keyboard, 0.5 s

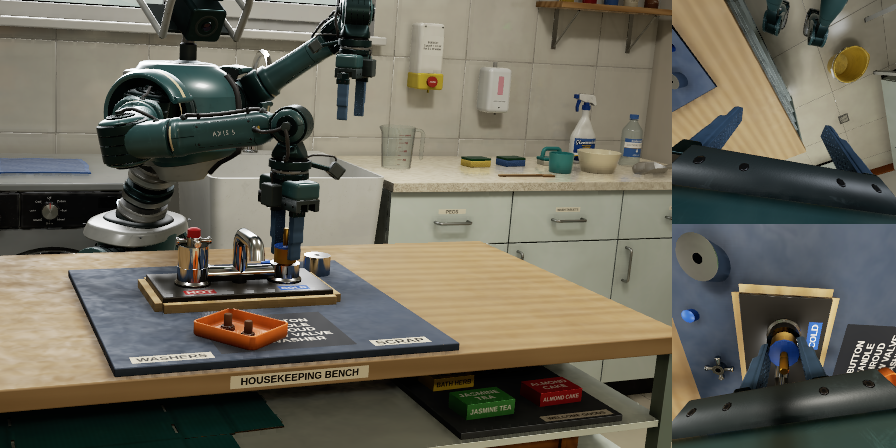R -62 373 1571, 0 100 0, 61 0 -79, 37. L 42 181 2053, 0 100 0, 31 0 95, 110. Base. Camera 458, 1 20 98, 100 -6 0

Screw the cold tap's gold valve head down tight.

R> z10
